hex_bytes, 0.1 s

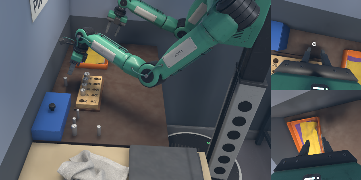R -78 774 1594, -31 95 0, 95 31 1, 45. L -250 806 1212, -37 93 1, -1 -1 100, 35. Base. Camera 899, 5 60 80, 100 -8 0

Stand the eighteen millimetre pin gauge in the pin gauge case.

80080080080080080097584D7E6865800800800AE1800800800
